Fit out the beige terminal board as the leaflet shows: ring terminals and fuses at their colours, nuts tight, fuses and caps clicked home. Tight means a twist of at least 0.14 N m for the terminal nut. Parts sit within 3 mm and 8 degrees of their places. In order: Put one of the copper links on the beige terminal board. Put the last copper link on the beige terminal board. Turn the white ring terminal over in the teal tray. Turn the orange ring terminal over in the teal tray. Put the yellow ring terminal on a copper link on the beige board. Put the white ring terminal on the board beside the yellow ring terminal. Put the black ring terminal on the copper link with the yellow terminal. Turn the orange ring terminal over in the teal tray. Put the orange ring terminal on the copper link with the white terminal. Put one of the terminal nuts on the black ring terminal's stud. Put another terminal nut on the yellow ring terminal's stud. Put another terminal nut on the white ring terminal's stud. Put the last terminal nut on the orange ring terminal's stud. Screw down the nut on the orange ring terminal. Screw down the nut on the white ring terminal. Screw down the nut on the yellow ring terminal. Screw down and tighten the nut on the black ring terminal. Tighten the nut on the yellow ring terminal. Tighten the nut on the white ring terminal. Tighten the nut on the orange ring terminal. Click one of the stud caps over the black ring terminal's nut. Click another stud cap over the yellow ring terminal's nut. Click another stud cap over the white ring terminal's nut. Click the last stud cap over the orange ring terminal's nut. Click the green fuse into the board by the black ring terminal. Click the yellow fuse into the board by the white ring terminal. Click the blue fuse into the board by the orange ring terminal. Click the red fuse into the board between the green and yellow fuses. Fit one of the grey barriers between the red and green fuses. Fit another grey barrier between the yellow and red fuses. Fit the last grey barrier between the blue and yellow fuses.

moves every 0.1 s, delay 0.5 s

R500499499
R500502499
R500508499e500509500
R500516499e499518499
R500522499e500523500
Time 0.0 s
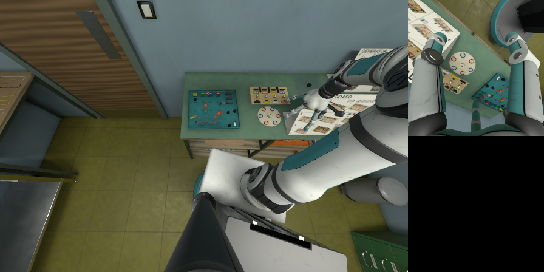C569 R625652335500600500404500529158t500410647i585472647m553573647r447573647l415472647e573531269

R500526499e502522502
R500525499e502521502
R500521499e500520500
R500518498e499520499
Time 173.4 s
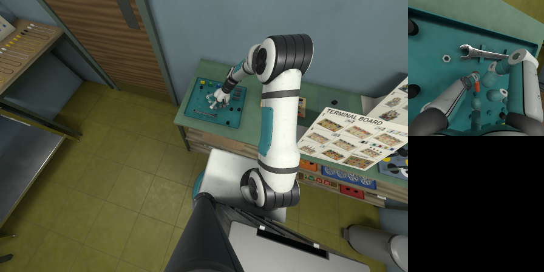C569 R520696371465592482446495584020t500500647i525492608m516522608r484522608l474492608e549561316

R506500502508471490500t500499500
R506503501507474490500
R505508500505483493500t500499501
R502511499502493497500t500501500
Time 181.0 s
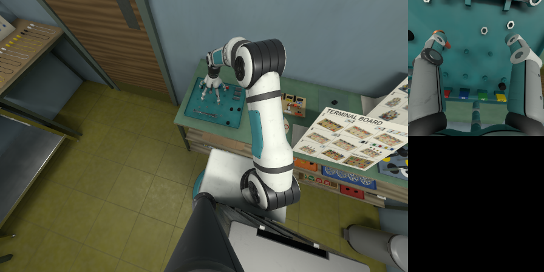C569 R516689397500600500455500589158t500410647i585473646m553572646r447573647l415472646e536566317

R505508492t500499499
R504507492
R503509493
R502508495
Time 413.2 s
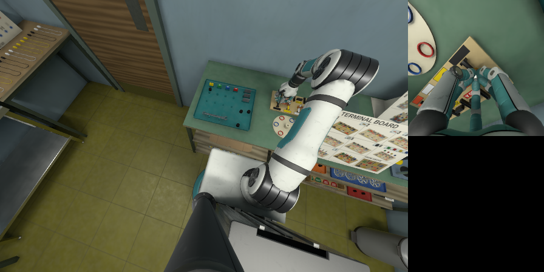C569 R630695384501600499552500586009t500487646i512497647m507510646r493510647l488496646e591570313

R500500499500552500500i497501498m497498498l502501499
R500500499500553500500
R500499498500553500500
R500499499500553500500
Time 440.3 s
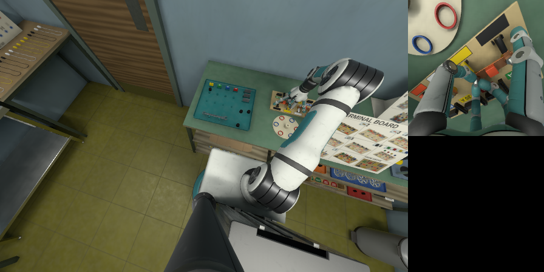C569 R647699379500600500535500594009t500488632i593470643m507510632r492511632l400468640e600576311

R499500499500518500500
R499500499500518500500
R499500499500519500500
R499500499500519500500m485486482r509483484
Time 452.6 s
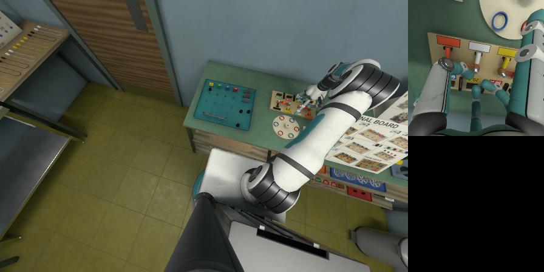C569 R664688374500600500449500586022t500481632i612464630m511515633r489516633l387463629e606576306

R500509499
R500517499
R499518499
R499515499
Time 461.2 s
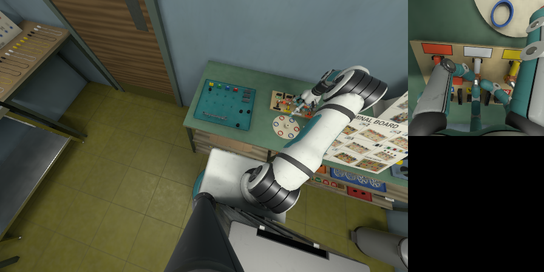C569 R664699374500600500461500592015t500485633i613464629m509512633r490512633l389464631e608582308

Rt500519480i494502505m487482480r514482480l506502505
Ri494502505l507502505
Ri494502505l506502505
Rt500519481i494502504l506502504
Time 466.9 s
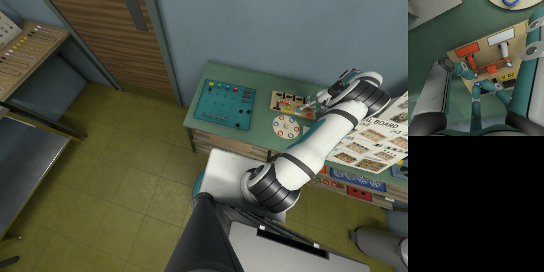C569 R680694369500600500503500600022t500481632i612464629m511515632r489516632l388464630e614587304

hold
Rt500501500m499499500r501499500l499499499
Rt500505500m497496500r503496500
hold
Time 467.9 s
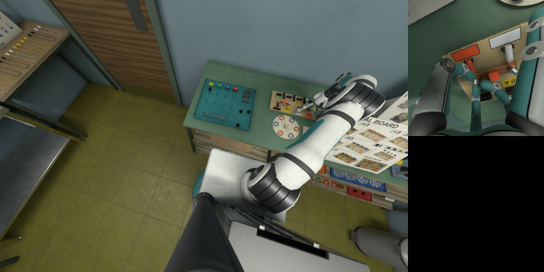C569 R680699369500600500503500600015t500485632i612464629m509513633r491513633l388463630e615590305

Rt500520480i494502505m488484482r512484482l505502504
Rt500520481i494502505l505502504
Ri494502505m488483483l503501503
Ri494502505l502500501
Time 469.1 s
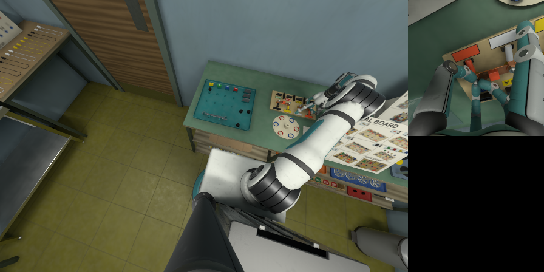C569 R680699369500600500504500600009t500488632i600468639m507510632r493510632l400467640e615590305

R499499500500518500500
R499499500501518500500l502501501
R499499500501518500500
R499499500500518500500
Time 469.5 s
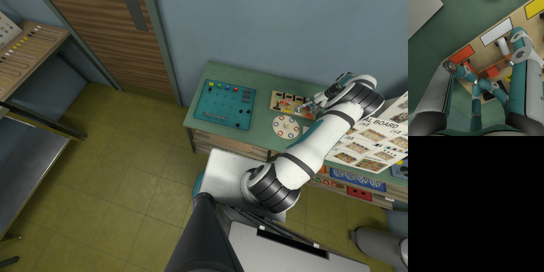C569 R680699369500600499527501596009t500488632i592470644m508509633r494510632l406469643e615591305

R499499500500518500500m486484482r510483483l502501501
R499499500500518500500
R499499500500519500500
R499499500500519499500
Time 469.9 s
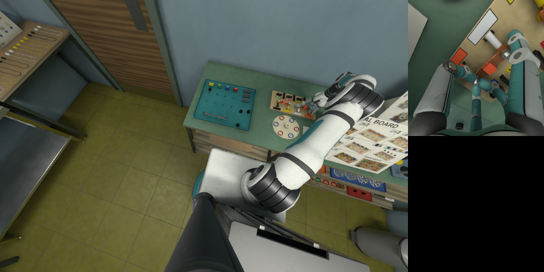C569 R680699369500600499552500585009t500488632i589471645m508509633r494510632l406469643e615590305

R499499500500518499500l502501501
R499499500500517500500
R499499500501511500500
hold
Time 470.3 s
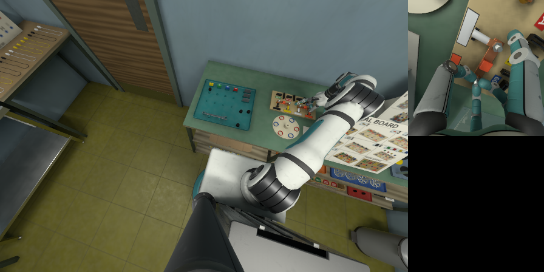C569 R680699369500600499573501569009t500488633i589471646m509509633r494510632l409470644e615591305

Rm484486482r507481483
R498500501500501500500
hold
hold
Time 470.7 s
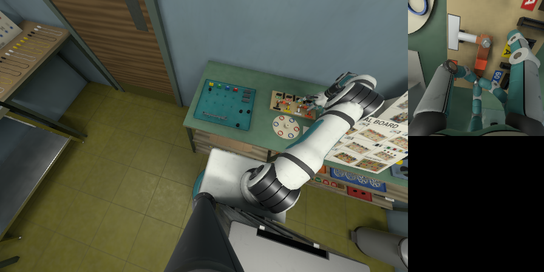C569 R680699369500600499588501548009t500488633i589471646m510508633r495511633l410471645e615591305

Rt500516485m488489487r507486487
Rt500506495m495496496r502494496
Rt500499500m500500501r500500501
Rm501501500r500501500
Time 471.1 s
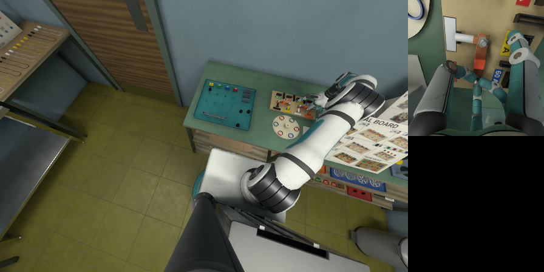C569 R680699369500600500590500544009t500488633i589471646m509508633r495511633l411471645e615590305

R499500500t500499500r500501500
Rt500498500m501502499r500501499
Rt500496500m502503500r498503499
Rt500493500i508497496m503505500r495505499l492497496
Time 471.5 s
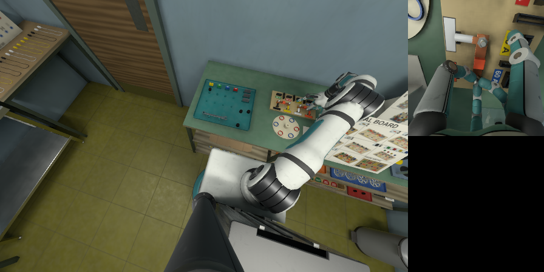C569 R680699369500600500590500544009t500488633i589471646m509508633r495511633l411471645e615591305

Rt500495500i513496492m502505500r495504500l487496492
Rt500498500i513496492m500504500r496501500l483494489
Ri512496491l485495489
Ri512496491r499499500l489496491
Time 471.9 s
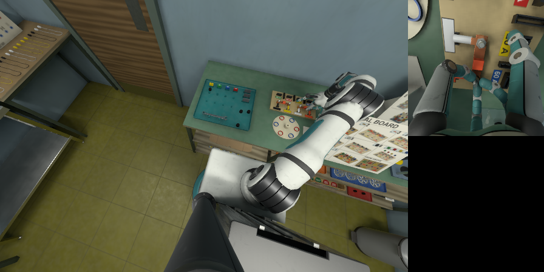C569 R680699369500600500590500544012t500486632i589471646m510510632r494513633l411471645e615591305

Ri511496491
Rl496499497
hold
R499497499
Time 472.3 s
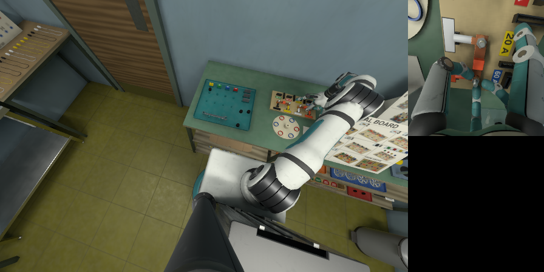C569 R680699369500600500590500544023t500480632i599468640m512515632r489516632l396466637e615591305

R499489499i501500499
R499480499l499499498
R499477499l498499498
R499479499
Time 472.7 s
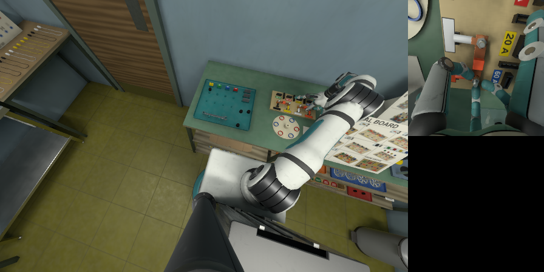C569 R680699369500600500590500544022t500481632i611464630m511515632r489516632l387463629e615591305

R499488499l497499497
Rl499500499
hold
R500499499l499500499
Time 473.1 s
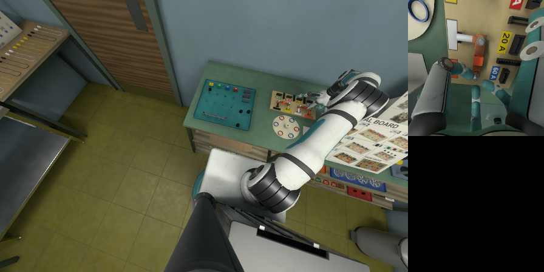C569 R680694369500600500590500544022t500481632i612464629m511515632r489516632l389464631e614588304

Rt500500501r500500501l498499498
Rt500492507m505507507r495507507
Rt500474514m518525516r482524516
Rt500449515m532545516r468544516
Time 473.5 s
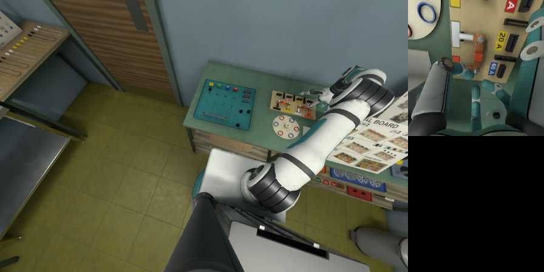C569 R680690369500600500590500544022t500481632i613464629m511515632r489516632l389464631e614585304

Rt500445508m533546508r467545508
Rt500456499m523532499r477532499
Rm513518496r487519496
Rt500490498
hold
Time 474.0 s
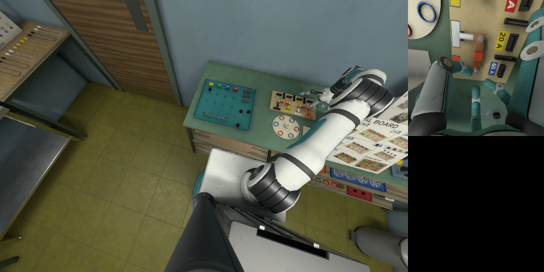C569 R680690369500600500590500544041t500471640i613464629m517523640r483523640l387463629e614585304

Rt500499500r499501499
hold
R498496500t500503500m499499500r501499500
R494486499t500506500m497496500r503496500
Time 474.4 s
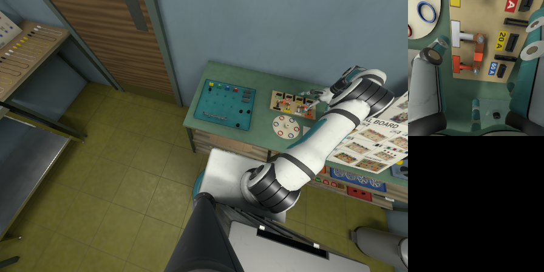C569 R680690369500600500590500544155t500413647i613464629m550568648r450568648l387463629e614585304

R486476499t500509500m495494500r504493500
R467480498t500510500m495492500r506492500
R448491498t500509499m494492499r506492499
R438498498t500507499m494492499r506492499
R437499498500499500500t500506500m494492499r506491500
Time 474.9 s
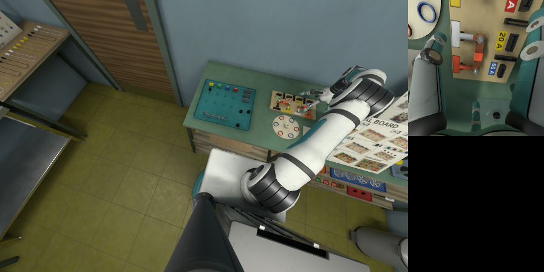C569 R680689369500600500590500544158t500411647i613464629m552572647r448572647l387463629e613585304

R437499497t500506500m494492500r506491500
R438499497t500506500m494492500r506491500
R438499497t500507500m494491500r507491500
R438499497t500508500m493491500r507491500
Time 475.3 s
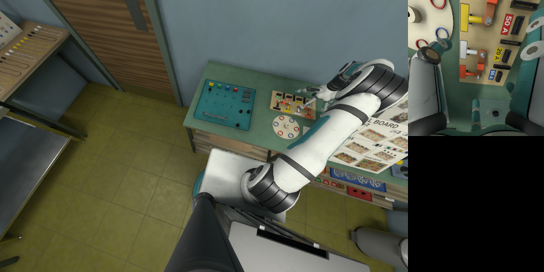C569 R667683369500600500590500544139t500423647i613464629m546563647r454563647l387463629e606571302

R438499497t500508500m493491500r507490500
R438499497t500508500m493490500r507490500
R439499497t500508500m493490500r507490500
R439499497t500508500m493490500r507491500
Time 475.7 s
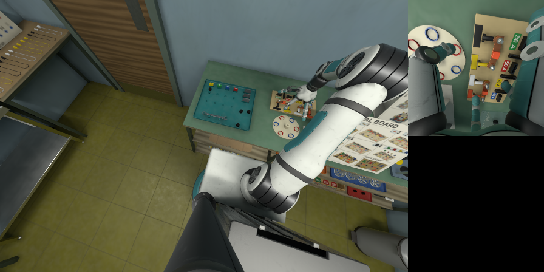C569 R640683368501600500590499545117t500431646i613464629m538553647r462552646l387463629e593558301

R439501498t500509500m493490500r507490500
R439504497500499501500t500510500m493490500r507490500
R441507497t500511500m493490500r507490500
R445509497t500511500m493491500r507491500
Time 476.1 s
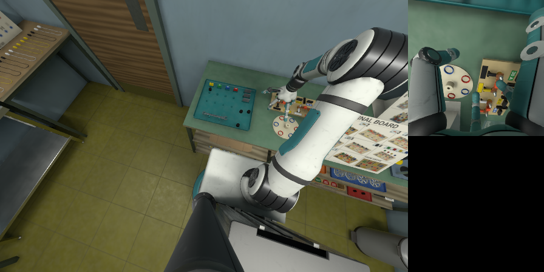C569 R613683367501600500590499544093t500440646i613464629m530542647r470541647l387463629e581550300

R456508498t500511500m493491500r506492500
R469506498t500511500m497495500r503496500
R485502499t500511500m497496500r503496500
Rt500511500
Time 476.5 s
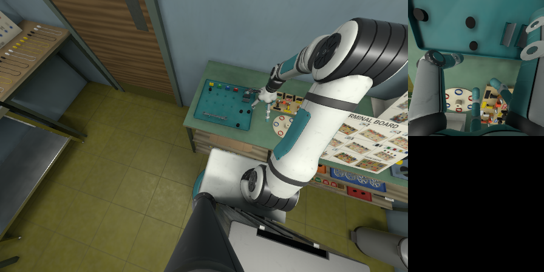C569 R587684367501600500589499545067t500451646i613464629m522531647r478530647l387463629e569546299

Rt500501499i500500501m498497499r502497499
Rt500504498i497501503m496495498r503495498l503501502
Rt500502500i500499500m500500499r500501500l500501500
Rt500501501i501500500m500500499r500500499l500500499
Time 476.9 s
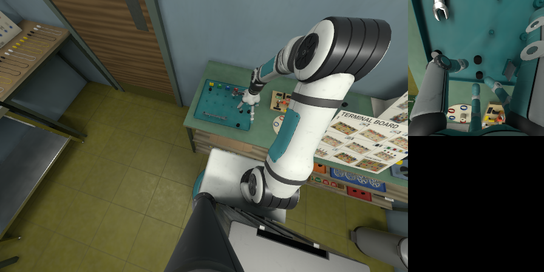C569 R567687366501600500589499545041t500465647i613464629m515521647r485521647l387463629e561546301

Rt500503499i498501502m499498499r501498499l499500499
R502500499t500505498i494502505m497496499r503496498l502501502
Ri492503507l505501504
Ri494502505m499498499l505502504
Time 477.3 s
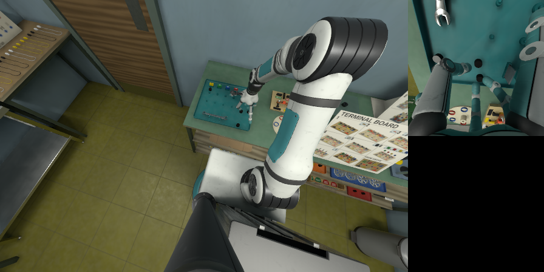C569 R566687366500600500589500545031t500473646i612464630m513517646r487517646l388463630e560546301

Rt500498502i508497493m503505502r497504502l494498494
Rl494498494
R500505500m503504502l492497493
R499515501
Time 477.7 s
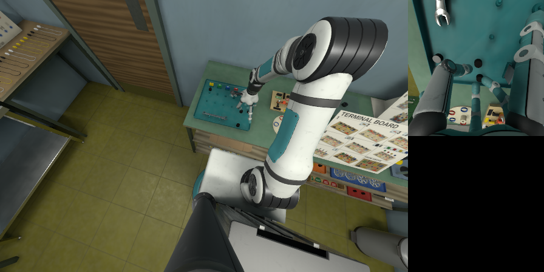C569 R566687366500600500589500545025t500477645i609465633m511515645r489515645l392465634e560546301

R498523502
R499526503
R499522502
R500515500
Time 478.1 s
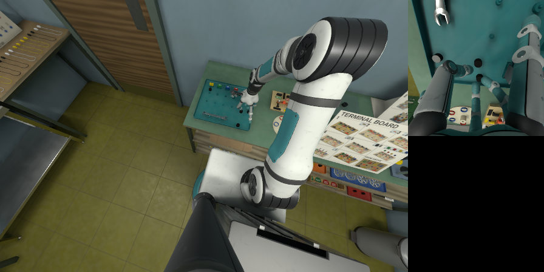C569 R567688366500600500589500545027t500477646i609464633m512517646r488517646l392465633e560546301

R501508499
R501503499
hold
hold
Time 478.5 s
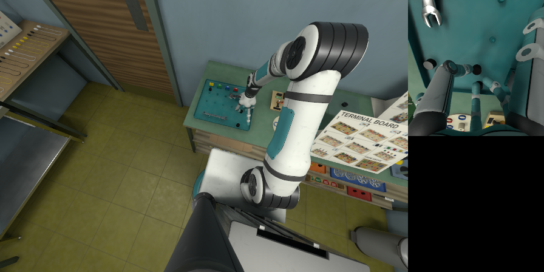C569 R566697367500600499589500545030t500477646i613463629m513518647r487518646l387463629e560552307

Rt500501500m499499500r501499500
Rt500505500m497496500r503496500
hold
Rt500505500m497496500r503496500
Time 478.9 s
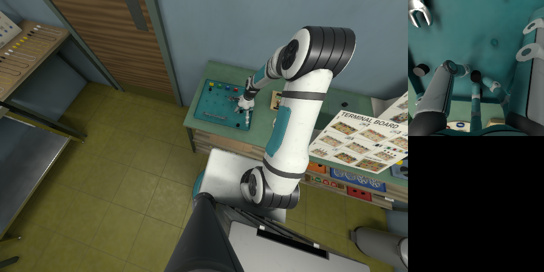C569 R566701368500600500589500545030t500477646i613463629m513518647r487518646l387463629e561555310

Rt500505500m497496500r503496500
Rt500505500m497496500r503496500
Rt500502499m499498499r501498499
Rt500505497i498501502m497496497r503496497l502501502
Rt500507496i494502505m496495496r504495496l506502505
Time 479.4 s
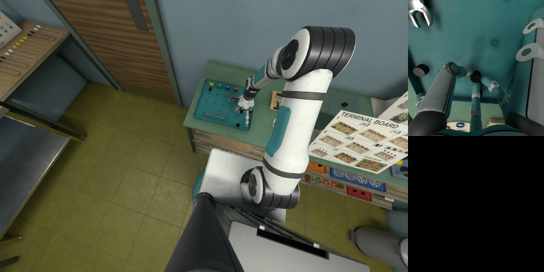C569 R566701368500600500589500545022t500481646i613463629m511515647r489515647l387463629e561555310

Ri493503506l507502506
Rt500508496i494502505m496494497r504494497l506502505
Ri494502505l506502505
Ri494502505l506502505
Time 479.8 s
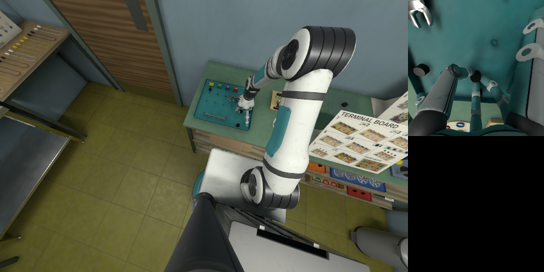C569 R566701368500600500589500545019t500482647i613463629m510514648r490514647l387463629e561554310

R501498499i494502504l506502504
R501492499
R500484499
R500477498i495501503l505502503
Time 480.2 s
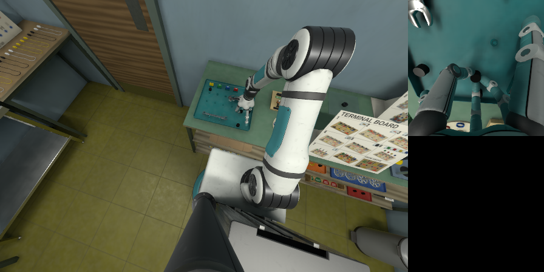C569 R566701368500600500589500545017t500483647i606466635m510513647r491513647l394466635e561555310

R500475499i494502503l506502503
R501483499
Ri496501502l504501502
Ri496501502l504501502
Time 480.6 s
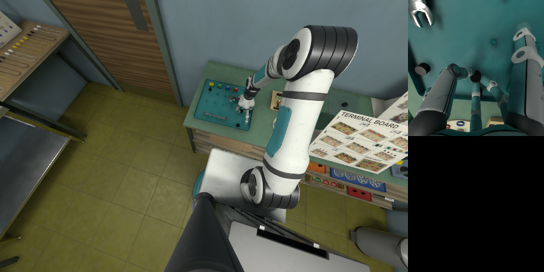C569 R566699368500600500589500545017t500483647i599468640m510513647r491513647l401468640e561554309

hold
R503497500
R514489503
R528481506
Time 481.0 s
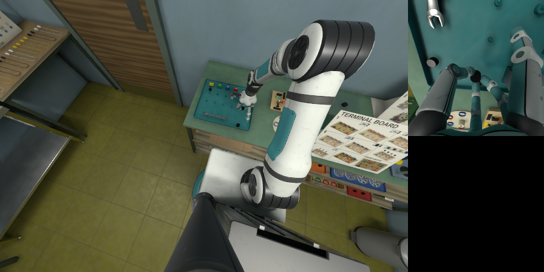C569 R566691368500600500589500545017t500483647i593470643m510513647r491513647l407470643e560549305

R543479510
R554481513
R561488515
R563495515
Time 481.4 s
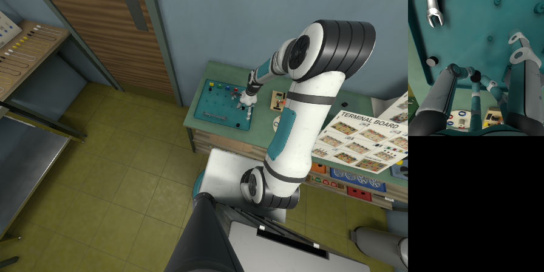C569 R567691368500600500589500545017t500483647i590471645m510513647r491513647l410471645e560549304

R563499515
R562500515
R561505514
R557509513
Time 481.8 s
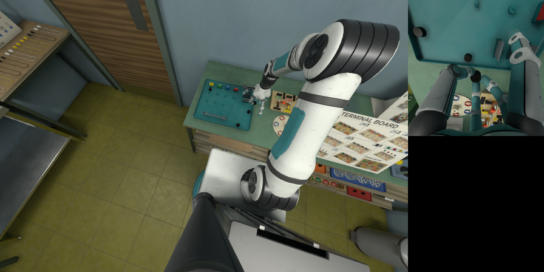C569 R586683373500600500589500545017t500483647i590471645m510513647r491513647l410471645e567548302

R545511511501500500500
R531509507
R516505503
hold
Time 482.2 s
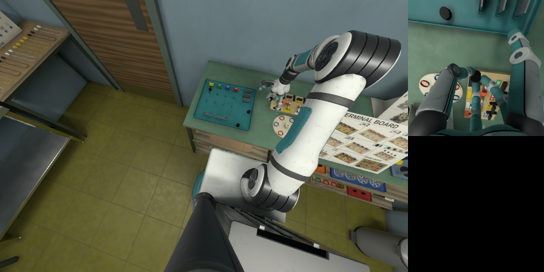C569 R613683380499600500589501545017t500483647i590471645m510513647r491513647l410471645e580555306

hold
hold
hold
hold
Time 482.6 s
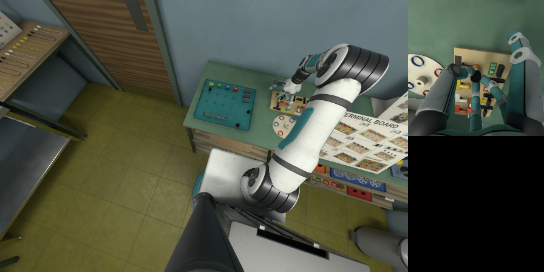C569 R630687384499600500589501545017t500483647i590471645m510513647r491513647l410471645e590566310

hold
Rm496495497r503494497
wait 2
R499503499500500499500
R499506499
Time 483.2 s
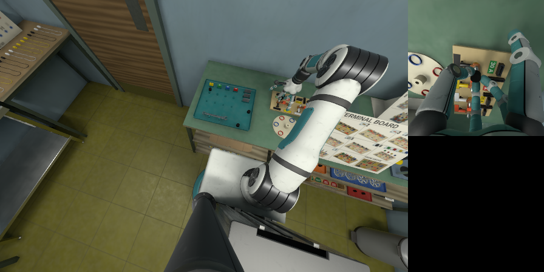C569 R631687384499600500589500545017t500483647i590471645m510513647r491513647l410471645e590567310

R499507499
R500505499
R500505499
R500504499
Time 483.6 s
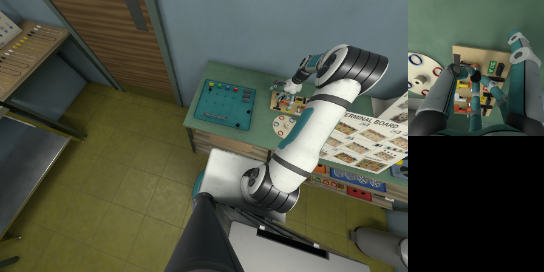C569 R631688384500600500589500545017t500483647i590471645m509513647r490513647l410471645e590567310

R500503499
R500501499
hold
hold
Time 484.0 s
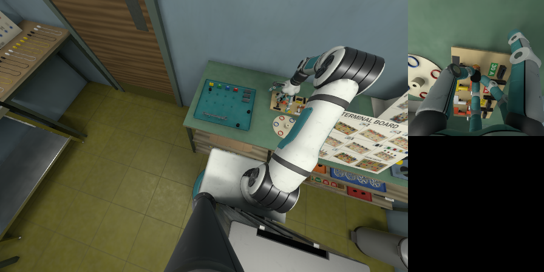C569 R630691384500600500589500545017t500483647i590471645m509513647r490513647l410471645e590568311

Rt500512494i502500499m494491495r506491495l498500499
Rt500517491m491488492r508487492
R500502499t500517490i501500500m491487491r509487491l499500500
R500506499i499500500l501500500
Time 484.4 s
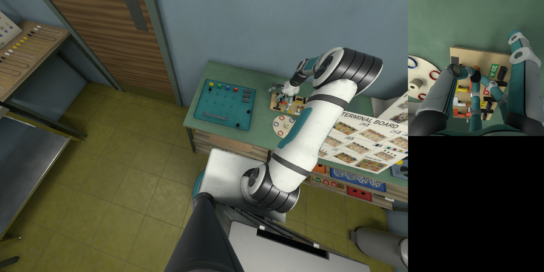C569 R630692384500600500589500545017t500483647i590471645m509513647r490513647l410471645e591569312

R500508499
R500508499
R500508499
hold
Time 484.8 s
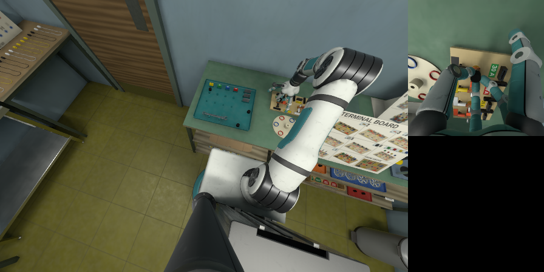C569 R630692384500600500589500545016t500484647i591471644m509513647r490513647l409471644e591569312

Rm493488493l501500501
hold
hold
R499504499
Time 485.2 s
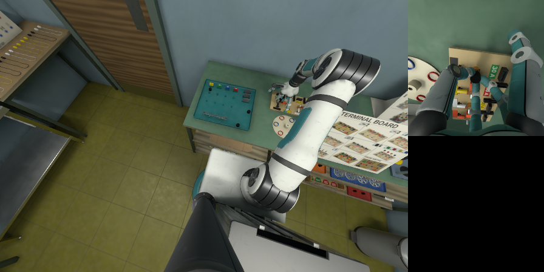C569 R631694385501600500589499545016t500484646i590471645m508512646r490513646l410471645e591570313

R499502499
R499500499
R499498499
R499498499
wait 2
Rt500508495m496493496r504493496
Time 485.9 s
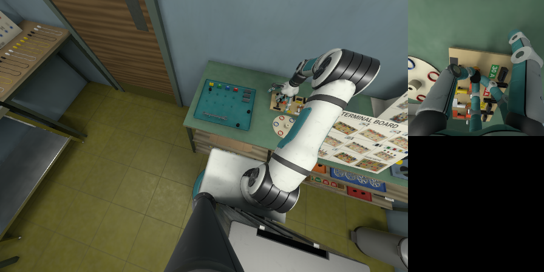C569 R631693385500600500589499545016t500484646i590471645m508512646r490513646l411471645e591570313

Rt500499500m500499500r500499500
Rm500501500r500501500
Rm500501500r500501500
Rt500500499m501501499
R500499499t500499499r500500499
Rt500495500i502500499m504504499r497503499l498500499
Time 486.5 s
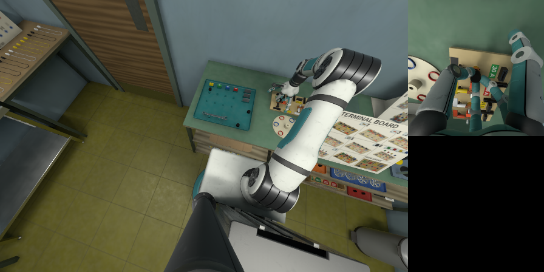C569 R630693384500600500589500545017t500483646i590471645m509513647r490513647l411471645e591569312

Ri511496494m504504500r497504499l488496493
Ri516495491l487496492
Ri513496492r499502500l487496492
Ri512496491l488496491
Ri508497493l490497493
Ri507498494l492497493
